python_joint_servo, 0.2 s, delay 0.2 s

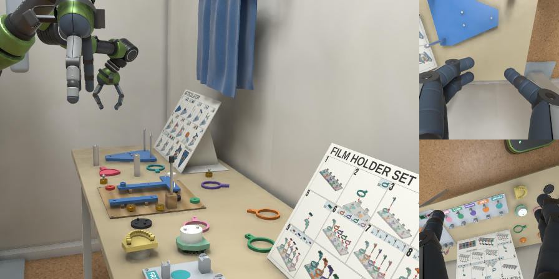R joints 38 -4 135 -35 -105 -138, 300 -470 393, 0 1 -100, 14 99 1, 126, tips 0 -75 146, 12 74 147, -12 74 147. L joints 40 32 53 -29 -113 -49, 441 592 206, 0 0 -100, -100 6 0, 42, tips 0 31 146, 12 -29 147, -12 -29 147. Torso joints 831. Base. Camera 282 -1275 481, 30 93 -22, 95 -30 3
right.servo_j([0.668, -0.076, 2.361, -0.610, -1.838, -2.401])
right.gripper.move(0.126)
right.move_thumb(0.000, -0.075, 0.146)
right.move_index(0.012, 0.074, 0.147)
right.move_middle(-0.012, 0.074, 0.147)
left.servo_j([0.705, 0.552, 0.930, -0.506, -1.978, -0.851])
left.gripper.move(0.042)
left.move_thumb(0.000, 0.031, 0.146)
left.move_index(0.012, -0.029, 0.147)
left.move_middle(-0.012, -0.029, 0.147)
torso.move(0.831)
base.move(0.000, 0.000, 0.000)

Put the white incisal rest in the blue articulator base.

right.servo_j([0.668, -0.077, 2.365, -0.611, -1.840, -2.402])
left.servo_j([0.707, 0.552, 0.929, -0.506, -1.977, -0.852])
left.gripper.move(0.043)
base.move(0.095, -0.030, 0.027)
